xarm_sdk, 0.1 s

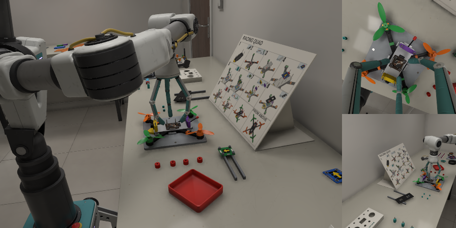R 526 -92 53, 1 -5 -100, 1 -100 5, 59, tips 0 -36 199, 31 18 200, -31 18 199. Base. Camera 468 -860 428, 7 90 -42, 99 -11 -8
arm.set_servo_cartesian([525.9, -92.4, 52.7, 177.0, -0.4, 0.4])
arm.set_gripper_position(285)
arm.move_thumb(0.0, -35.6, 199.4)
arm.move_index(31.0, 18.1, 199.5)
arm.move_middle(-30.8, 18.0, 199.3)
base.move(0.0, 0.0, 0.0)

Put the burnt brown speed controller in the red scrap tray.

arm.set_servo_cartesian([525.8, -92.4, 34.5, 177.1, -0.3, 0.8])
arm.set_gripper_position(283)
arm.move_thumb(0.0, -36.0, 199.4)
arm.move_index(31.1, 18.2, 199.5)
arm.move_middle(-30.9, 18.1, 199.3)
